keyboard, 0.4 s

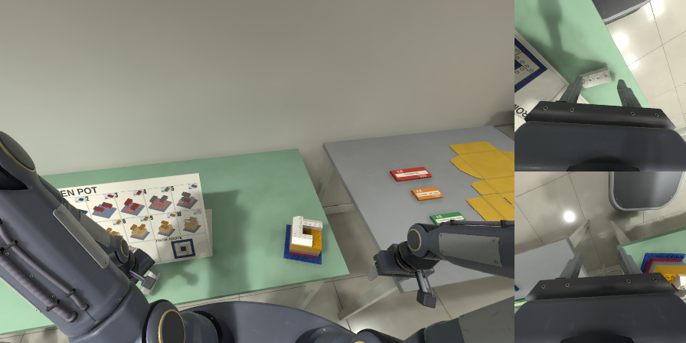R 353 645 192, 0 100 0, -100 0 6, 66. L -340 718 196, 0 100 0, -51 0 -86, 66. Base. Camera 759, 0 74 67, 100 0 0

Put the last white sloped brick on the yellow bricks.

L> q29
